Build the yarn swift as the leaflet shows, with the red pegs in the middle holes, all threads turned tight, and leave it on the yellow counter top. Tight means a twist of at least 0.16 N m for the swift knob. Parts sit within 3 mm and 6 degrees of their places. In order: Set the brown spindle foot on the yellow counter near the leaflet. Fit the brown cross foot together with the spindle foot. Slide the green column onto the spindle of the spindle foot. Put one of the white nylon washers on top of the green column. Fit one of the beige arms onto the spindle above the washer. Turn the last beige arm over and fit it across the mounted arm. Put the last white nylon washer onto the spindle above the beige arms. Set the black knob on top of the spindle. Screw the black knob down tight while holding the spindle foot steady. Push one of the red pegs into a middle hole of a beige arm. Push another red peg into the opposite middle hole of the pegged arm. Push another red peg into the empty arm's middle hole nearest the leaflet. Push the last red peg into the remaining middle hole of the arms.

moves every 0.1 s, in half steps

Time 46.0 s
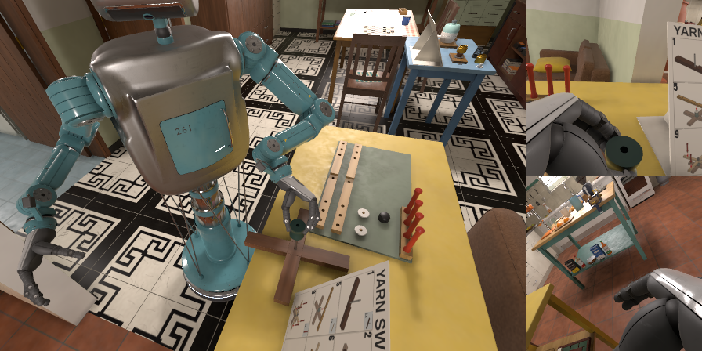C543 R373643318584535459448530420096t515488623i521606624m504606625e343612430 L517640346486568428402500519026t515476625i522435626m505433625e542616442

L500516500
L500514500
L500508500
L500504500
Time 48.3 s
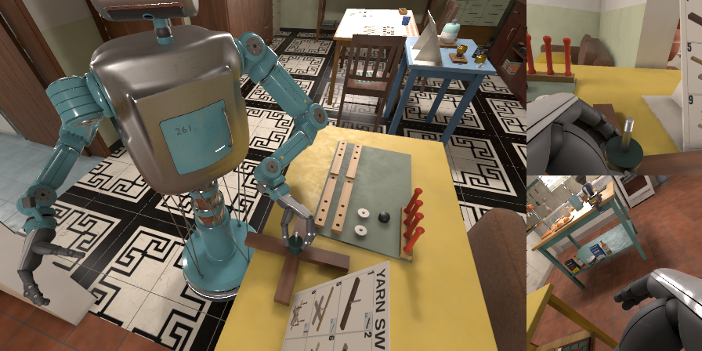C543 R373644318584535459448530420096t515488623i521606624m504606625e343612430 L517658346487568428402500518029t515477625i522434626m505433625e537621445

L504480515t500501500i500498500m500497500
L508464523501502498500t500502500i500498500m500497500e522480517
L521442526506510495500t500508499i500488499m500491500e541458518
L537426520513520490500t500512499i500482498m500487500
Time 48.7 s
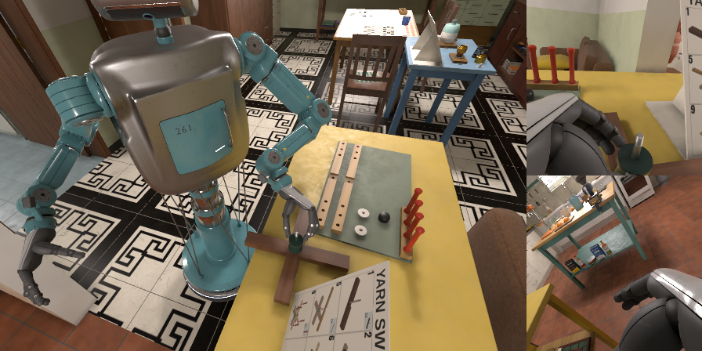C543 R373643318584535459448530420096t515488623i521606624m504606625e343612430 L519651350486570430402501521036t515480625i522430626m505428625e542617448

L548424513518526486500t500509499i499487499m499490500
L551428508519528484500t500504500i499495500
L550440507519528484500
L550452507519530484500
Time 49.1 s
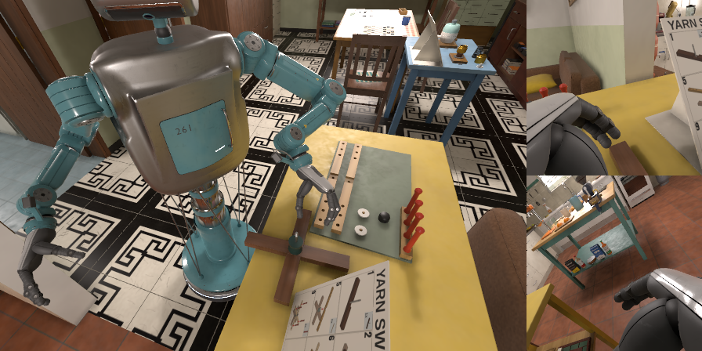C543 R373643318584535459448530420096t515488623i521606624m504606625e343612430 L529637353482580443409508540056t515489624i521417625m504418625e553602453

L551466506519530484500i500501500e529436522
L551478506518530483500e522442517
L549488504519528484500
L551494506519528484500
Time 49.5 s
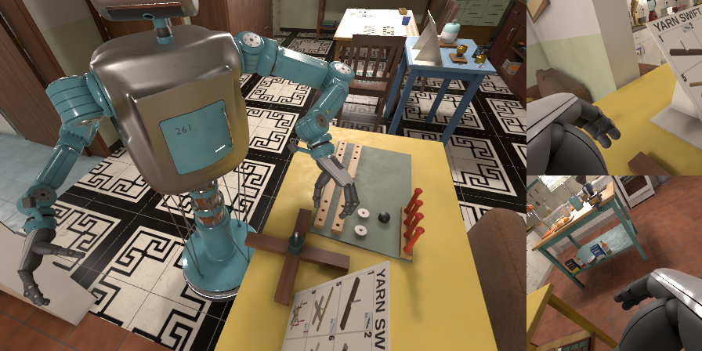C543 R373644318584535459448530420096t515488623i521606624m504606625e343612430 L539632354481589459421511560055t515488624i521418625m504418625e558590457

L551500506519530484500
L551508506520530483500
L548520506520530483500
L548530506518528483500
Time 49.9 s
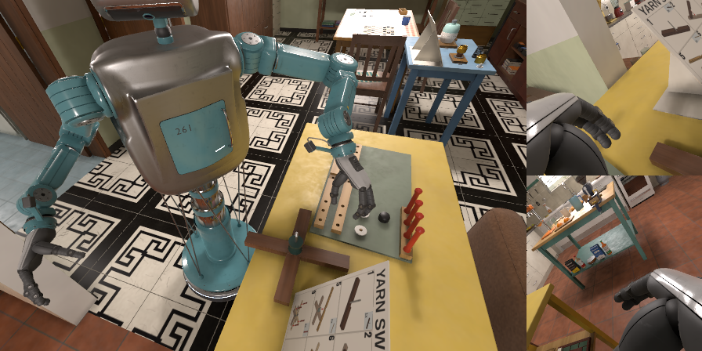C543 R373643318584535459448530420096t515488623i521606624m504606625e343612430 L550634356485596476438509578055t515488624i521418625m504418625e559585458

L548540506518528483500
L548552506520528483500
L546564505520528483500
L544570505518528483500
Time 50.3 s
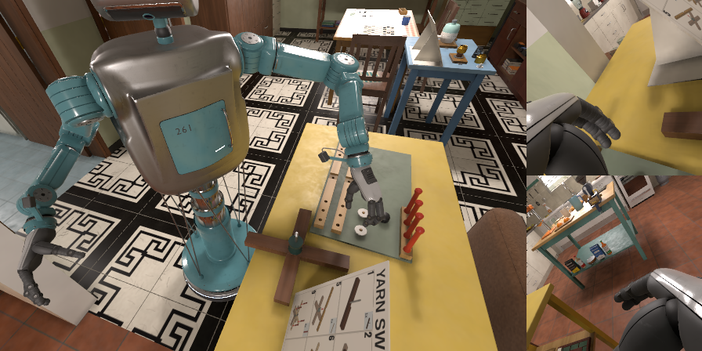C543 R373643318584535459448530420096t515488623i521606624m504606625e343612430 L561645358494599492456504590055t515488624i521418625m504418625e559584455

L536560505514522488500
L525542504509516492500
L513522502e500498490
L503506500501502498500
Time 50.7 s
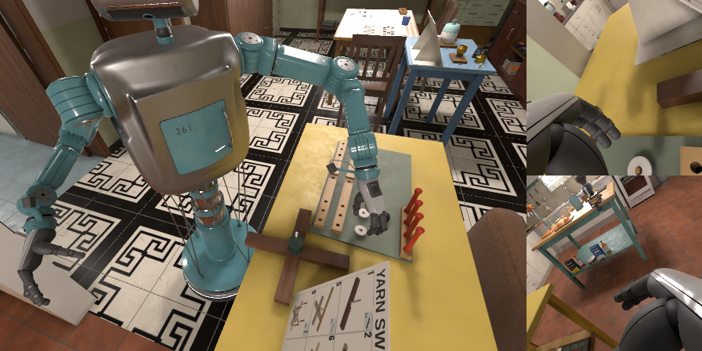C543 R373643318584535459448530420096t515488623i521606624m504606625e343612430 L567654359500600500467500594055t515488624i521418625m504418625e559586452

hold
L499500502
hold
L500506500t500494500i500506500m500505500
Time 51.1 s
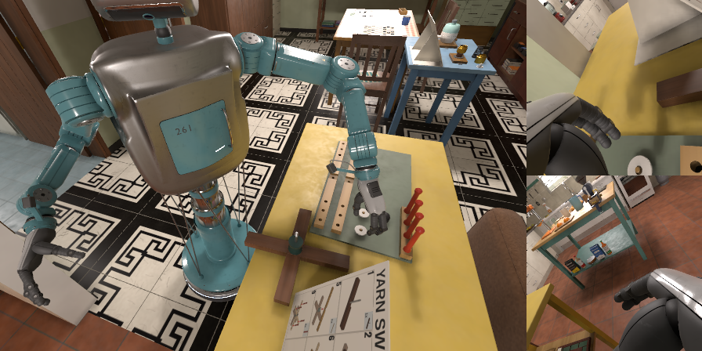C543 R373643318584535459448530420096t515488623i521606624m504606625e343612430 L567654359500600500467500594055t515488624i521418625m504418625e559585452

L500518500t500489500i500511500m500511500
L499532502t500488500i500512500m500511500
L499540502t500497500i500502500m501500500
L500536500i500501500m500501500
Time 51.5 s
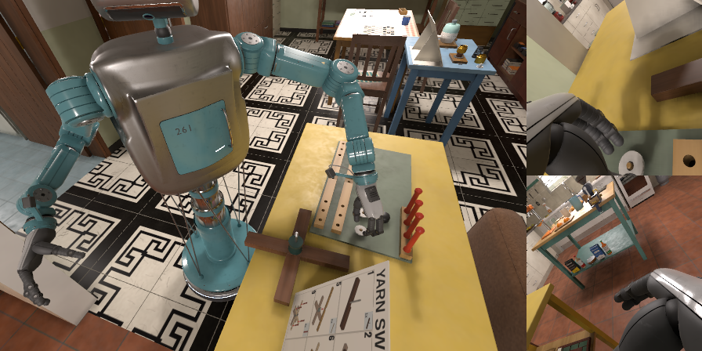C543 R373643318584535459448530420096t515488623i521606624m504606625e343612430 L566660359500600500467500594035t515478624i521429625m504428625e558588451

L502530501499500502500t500498500i500502500m500503500
L502520501t500496499i500505499m500503500
Lt500499500i500502500
Lt500498500i500501500
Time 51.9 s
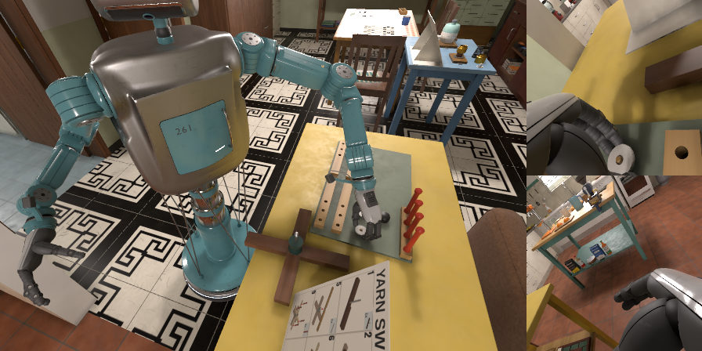C543 R373643318584535459448530420096t515488623i521606624m504606625e343612430 L567664359499600499467500594032t515477624i521431625m504429625e557590450

L498500499t501494500i500503500m500502500
L498500499501500498500t501494499
Lt500495499i500504499
L500496500501500498500i500505499m500502500
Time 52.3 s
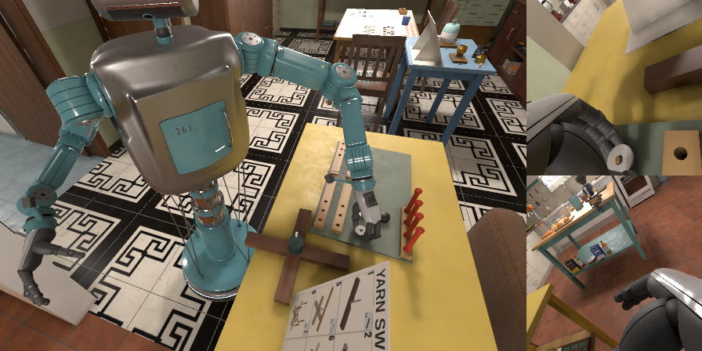C543 R373643318584535459448530420096t515488623i521606624m504606625e343612430 L566664359500600500467500594030t515475624i521431625m504430625e557590450

L500490500
L502480501i500504499
L500472500i500503500
L494462498t501497500i500502500
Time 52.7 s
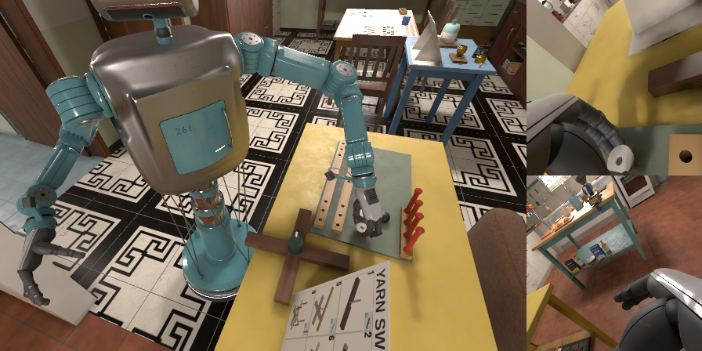C543 R373643318584535459448530420096t515488623i521606624m504606625e343612430 L566661359500600500467500594029t515476624i521432625m504431625e558589451

L484450495
L467436490
L452426487t500498500m500500499e506470495
L439424482i500501500
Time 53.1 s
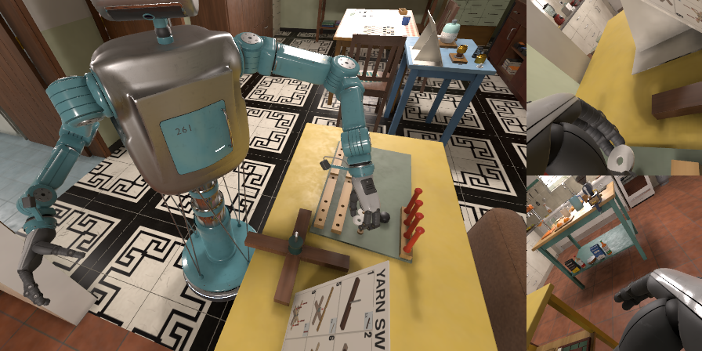C543 R373643318584535459448530420096t515488623i521606624m504606625e343612430 L560648358500600500467500594030t515476625i521432626m504431625e559584452

L427434478
L415452474t500499500m500500501
L409472472
L403488470
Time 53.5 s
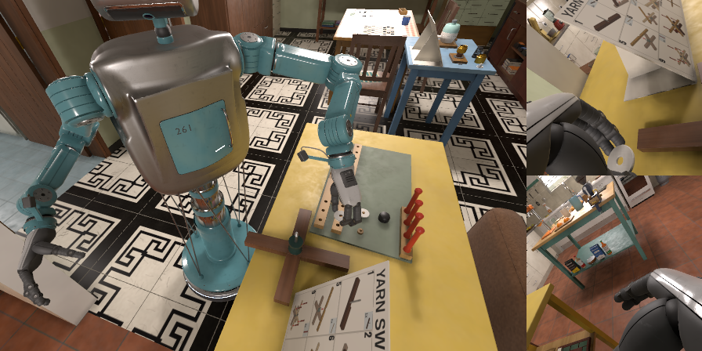C543 R373643318584535459448530420096t515488623i521606624m504606625e343612430 L543637352500600500467500594031t515477625i521431626m504430626e559582445

L400496470e484508438
L402500471e479508434
L404502471e475510434
L422510477
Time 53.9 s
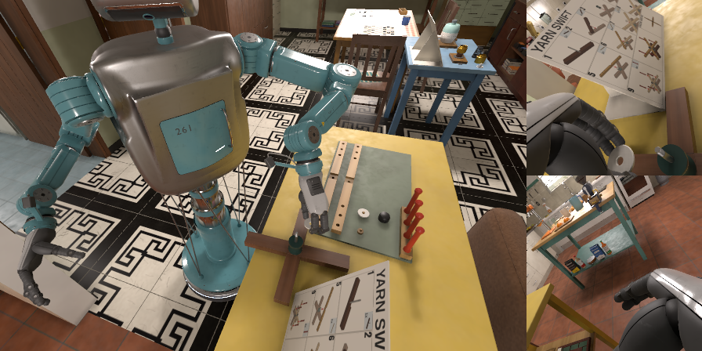C543 R373643318584535459448530420096t515488623i521606624m504606625e343612430 L522637346500600500467500594031t515477625i521431626m504430626e554584431

L452520487
L481522496i500501500
L496512499
hold
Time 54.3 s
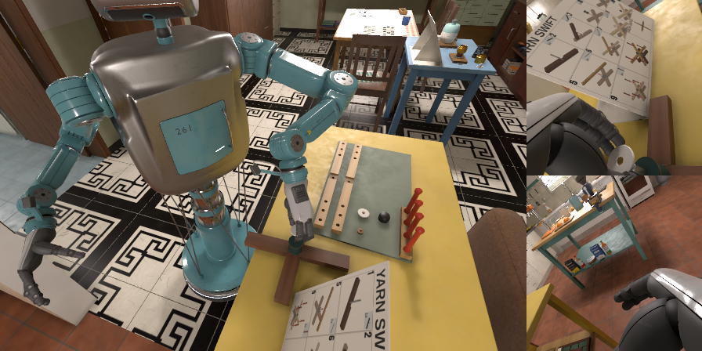C543 R373643318584535459448530420096t515488623i521606624m504606625e343612430 L516640345500600500467500594031t515477625i521431626m504430626e552587427

hold
L499506502
L499510502499500502500
L499512502
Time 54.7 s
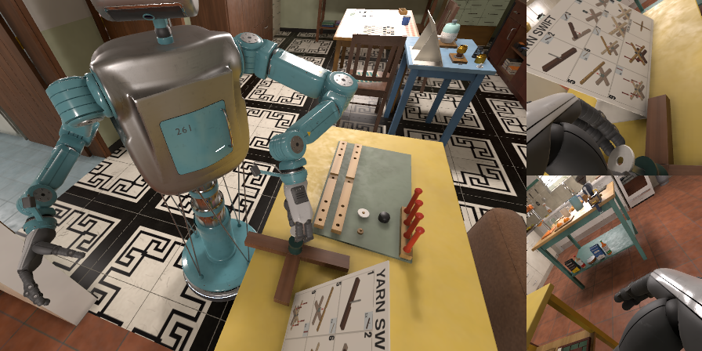C543 R373643318584535459448530420096t515488623i521606624m504606625e343612430 L515641345499600500467500594031t515477625i521431626m504430626e551588427

L500510500
L500510500
L500514500
L500524500
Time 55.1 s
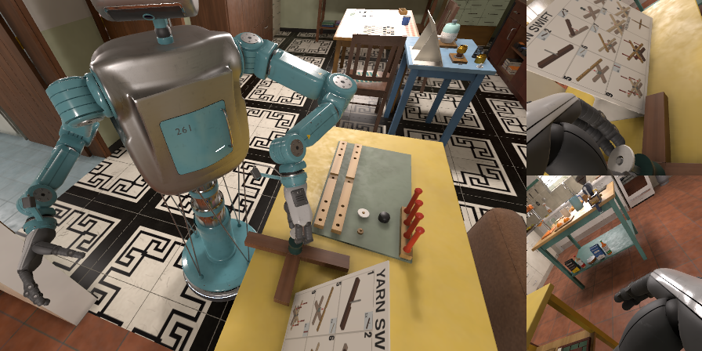C543 R373643318584535459448530420096t515488623i521606624m504606625e343612430 L515644345499600500467500594031t515477625i521431626m504430626e551589427

L500534500
L500538500
L498534499498500499500
L500522500
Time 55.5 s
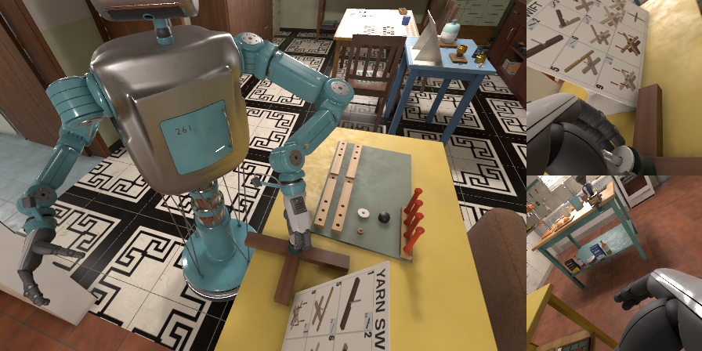C543 R373643318584535459448530420096t515488623i521606624m504606625e343612430 L515652345500600499467501594031t515477625i521432626m504430626e550593428

hold
hold
hold
Le496508502
Le490532510
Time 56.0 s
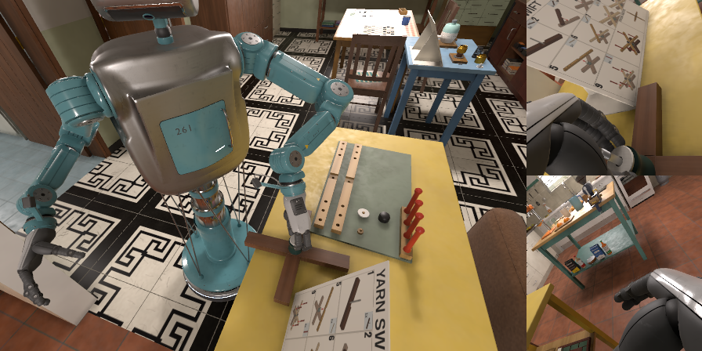C543 R373643318584535459448530420096t515488623i521606624m504606625e343612430 L515652345500600499467501594031t515477625i521432626m504430626e550594428

Le481554516
Le475564516
Le470564517
Le465562514
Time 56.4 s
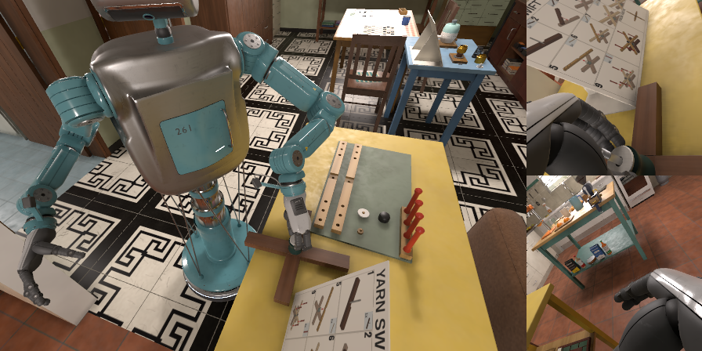C543 R373644318584535459448530420096t515488623i521606624m504606625e343612430 L515652345500600499467501594031t515477625i521432626m504430626e545606432

Le460560513
Le456558509
Le451556508
Le454546505
